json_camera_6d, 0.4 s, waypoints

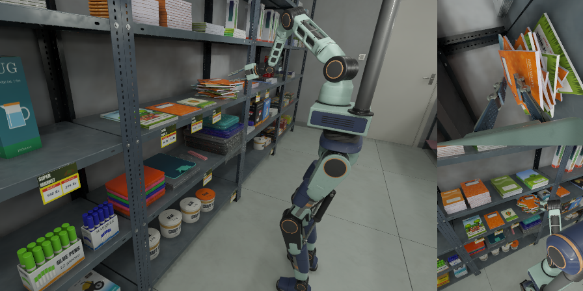R 89 -466 1650, -83 9 55, 24 95 20, 23. Base. Camera 1263, 5 -92 -38
{"arm": {"position": [0.089, -0.466, 1.650], "rotation": [0.506, -0.305, 0.807, 0.244, 0.948, 0.205], "gripper": 0.023}, "base": [0.000, 0.000, 0.000]}

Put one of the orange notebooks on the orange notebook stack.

{"arm": {"position": [0.183, -0.455, 1.637], "rotation": [0.577, -0.281, 0.767, 0.036, 0.947, 0.320], "gripper": 0.024}, "base": [0.000, 0.000, 0.000]}
